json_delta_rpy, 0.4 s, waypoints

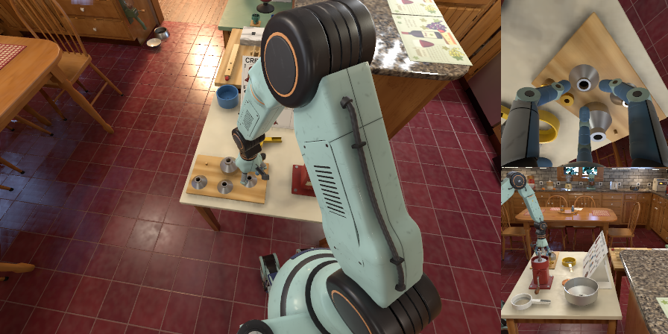R 389 152 77, 0 0 -100, 0 100 0, 50, tips 0 -33 147, 29 17 147, -29 17 146. Base. Camera 36 200 795, 47 -7 -88, -15 -99 0

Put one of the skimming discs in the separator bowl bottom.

{"arm": {"position": {"x": -0.3, "y": -1.6, "z": -26.6}, "rotation": {"roll": 0.5, "pitch": -0.1, "yaw": 0.0}, "grip": 0.27, "thumb": {"thumb_x": 0.0, "thumb_y": 7.4, "thumb_z": 0.0}, "index": {"index_x": -7.0, "index_y": -4.2, "index_z": 0.1}, "middle": {"middle_x": 5.2, "middle_y": -2.7, "middle_z": 0.0}}}
